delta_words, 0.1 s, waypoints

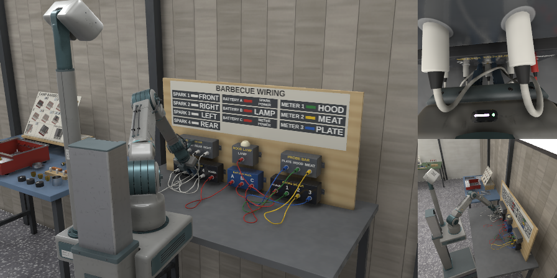R -91 724 1988, 31 80 51, 84 1 -54, 20. Camera 773, 0 27 96, 100 2 0

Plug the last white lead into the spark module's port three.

R right 0 tipaway 1 open 12
